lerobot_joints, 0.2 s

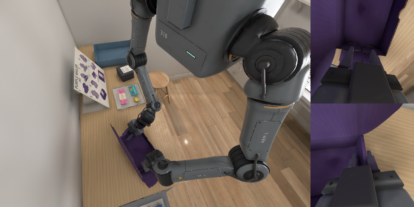R joints 7 12 -90 65 58 -48 40, 308 -78 45, 66 -16 -73, -2 -98 19, 30. L joints 5 30 -44 87 -51 -46 2, 292 145 77, -1 -19 -98, -100 2 1, 50. Torso joints 703. Base. Camera 423 295 930, -38 -44 -81, -80 60 6
{"right_j1.pos": 6.7, "right_j2.pos": 12.1, "right_j3.pos": -90.2, "right_j4.pos": 65.1, "right_j5.pos": 58.0, "right_j6.pos": -47.6, "right_j7.pos": 40.2, "right_grip.pos": 32, "left_j1.pos": 4.5, "left_j2.pos": 30.3, "left_j3.pos": -44.3, "left_j4.pos": 87.3, "left_j5.pos": -51.0, "left_j6.pos": -46.5, "left_j7.pos": 2.1, "left_grip.pos": 54, "t1.pos": 702.5, "forward.pos": 0.0, "left.pos": 0.0, "turn_left.pos": 0.0}

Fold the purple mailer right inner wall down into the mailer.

{"right_j1.pos": 6.6, "right_j2.pos": 12.1, "right_j3.pos": -90.2, "right_j4.pos": 64.8, "right_j5.pos": 58.3, "right_j6.pos": -48.1, "right_j7.pos": 39.6, "right_grip.pos": 12, "left_j1.pos": 4.5, "left_j2.pos": 30.0, "left_j3.pos": -44.5, "left_j4.pos": 86.3, "left_j5.pos": -50.6, "left_j6.pos": -46.4, "left_j7.pos": 1.8, "left_grip.pos": 54, "t1.pos": 701.7, "forward.pos": 0.0, "left.pos": 0.0, "turn_left.pos": 0.0}
